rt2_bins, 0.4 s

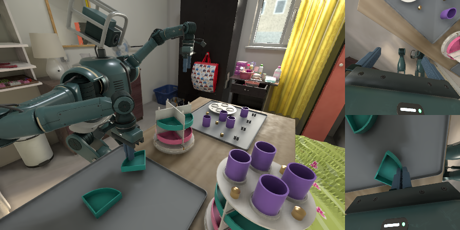R 304 -387 851, 0 0 -100, -89 46 0, 3. L 460 170 1067, 0 0 -100, -12 -99 0, 110. Base. Camera 515 -791 1240, -13 88 -46, 99 15 2

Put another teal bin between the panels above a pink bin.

0 178 149 156 128 128 140 254 128 128 128 128 128 128 1 128 128 128
